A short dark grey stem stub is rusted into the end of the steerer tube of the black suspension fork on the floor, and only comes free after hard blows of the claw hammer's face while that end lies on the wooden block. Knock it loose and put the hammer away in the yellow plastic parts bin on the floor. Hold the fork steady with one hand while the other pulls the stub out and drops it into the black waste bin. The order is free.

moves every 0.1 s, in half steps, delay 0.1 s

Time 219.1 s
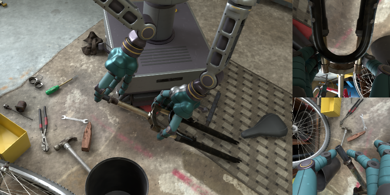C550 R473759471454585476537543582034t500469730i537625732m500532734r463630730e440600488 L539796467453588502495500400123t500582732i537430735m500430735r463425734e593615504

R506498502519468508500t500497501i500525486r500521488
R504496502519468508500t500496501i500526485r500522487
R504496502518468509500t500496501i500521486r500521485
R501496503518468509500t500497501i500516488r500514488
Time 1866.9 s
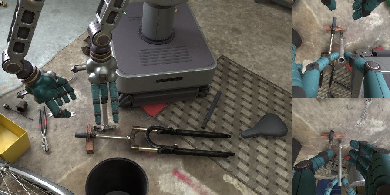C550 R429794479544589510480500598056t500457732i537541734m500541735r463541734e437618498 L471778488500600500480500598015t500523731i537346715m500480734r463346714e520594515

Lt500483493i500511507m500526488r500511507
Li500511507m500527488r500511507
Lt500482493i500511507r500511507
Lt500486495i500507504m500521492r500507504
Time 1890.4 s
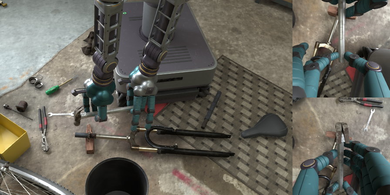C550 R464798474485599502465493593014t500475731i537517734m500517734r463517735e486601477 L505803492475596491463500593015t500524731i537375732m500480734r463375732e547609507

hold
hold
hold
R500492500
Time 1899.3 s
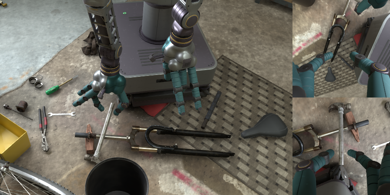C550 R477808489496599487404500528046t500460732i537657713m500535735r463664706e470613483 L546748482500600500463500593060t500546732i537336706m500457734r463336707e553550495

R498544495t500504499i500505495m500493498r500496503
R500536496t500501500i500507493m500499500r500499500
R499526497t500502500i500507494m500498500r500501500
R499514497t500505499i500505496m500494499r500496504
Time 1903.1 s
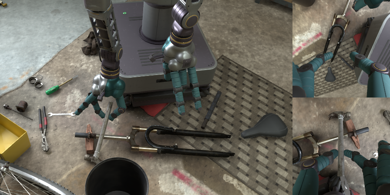C550 R475811482493597477404500528016t500475731i537637728m500520734r463625732e470617486 L546748482500600500463500593060t500546732i537336706m500457734r463336707e554550495

R484444450i500496502
R484448448i500493504
R485452442e506456481
R481454440i500494503
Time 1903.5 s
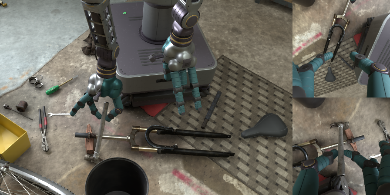C550 R472800472494597477404500528016t500476731i537636727m500520734r463625732e468605481 L546748482500600500463500593060t500546732i537336706m500457734r463336707e554550495

R480458438
R480462438
R481468436i500496501
R480474438
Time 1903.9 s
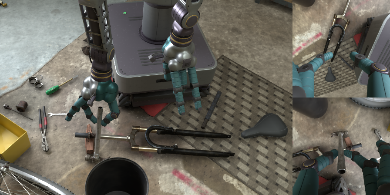C550 R468793460494597477404501528016t500476731i537631730m500520734r463625732e468597478 L546748482500600500463500593060t500546732i537336706m500457734r463336707e553550495

R480478442506500500500i500496501
R482482449516500498500i500496501
R489476463517500496500
R496470483
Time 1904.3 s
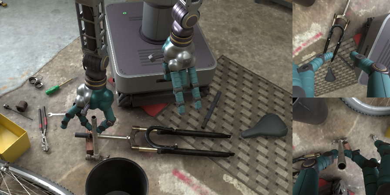C550 R464790448495598483404500528016t500476731i537626731m500520734r463625732e469593476 L546748482500600500463500593060t500546732i537336706m500457734r463336707e553550495

R499458497
R499448497
R497440497
R499436497
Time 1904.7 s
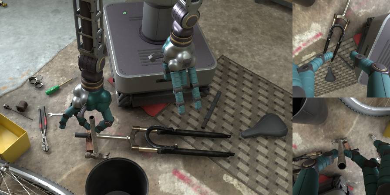C550 R464783446496599486404500528016t500476731i537624732m500520734r463625732e469587475 L546748482500600500463500593060t500546732i537336706m500457734r463336707e553550495

R500434500
R502432501500500500500
R502440501
R500450500
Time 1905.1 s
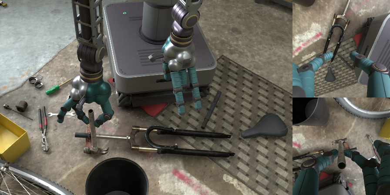C550 R464771445496599486404500528016t500476731i537624732m500520734r463625732e468574473 L546748482500600500463500593060t500546732i537336706m500457734r463336707e554550495

R500464500
R499474502
hold
R500490500
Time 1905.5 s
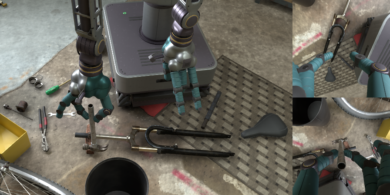C550 R464764446496599486404500528016t500476731i537624732m500520734r463625732e468568472 L546748482500600500463500593060t500546732i537336706m500457734r463336707e554550495

hold
hold
R497492523500494500500
R492492546500490500500
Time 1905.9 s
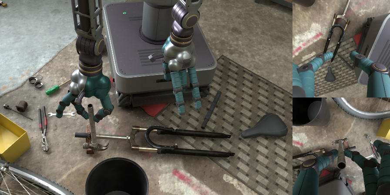C550 R464764445496599486404500528016t500476731i537624732m500520734r463625732e468567472 L546748482500600500463500593060t500546732i537336706m500457734r463336707e553550495

R486492566500486500500
R485492569501486498500
R486494572503486499500e464504509
R485494569503486499500e468504509
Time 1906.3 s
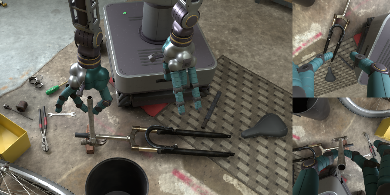C550 R461764456497599486402500520016t500476731i537624732m500520734r463625732e461566474 L546748482500600500463500593060t500546732i537336706m500457734r463336707e553550495

R486492570503484499500
R484492571503486499500
R485492569503486499500
R485494569503486499500
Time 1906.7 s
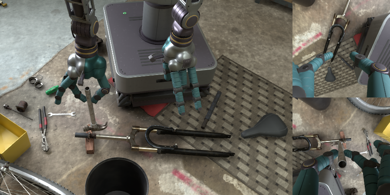C550 R458764471498599487400499509016t500476731i537624732m500520734r463625732e455566475 L546748482500600500463499593060t500546732i537336706m500457734r463336707e554550495

R484496571503486499500
R486498572503488499500
R487504568503492499500
R488508566503494499500
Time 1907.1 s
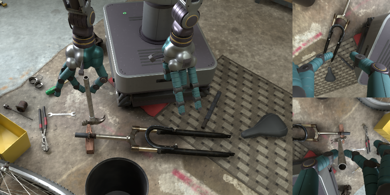C550 R454764484500599488400499499016t500476731i537624732m500520734r463625732e448568478 L546748482500600500463500593060t500546732i537336706m500457734r463336707e553550495

R488514566e475536514
R489518565e477542514
R491526559e479548515
R491530553e481548516
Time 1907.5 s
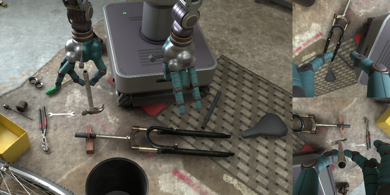C550 R452769498500599489400500496016t500476731i537624732m500520734r463625732e442575480 L546748482500600500463500593060t500546732i537336706m500457734r463336707e553550495

R492538540e487556516
R495544528e491558516
R497550514e498558514
R500548506e504554512
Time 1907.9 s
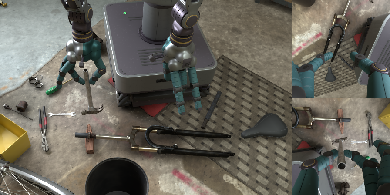C550 R450778506500599489400500496016t500476731i537624732m500520734r463625732e439585484 L546748482500600500463500593060t500546732i537336706m500457734r463336707e553550495

R500538500500500500500e507544509
R502526501e506532507
R501514503
R499506508
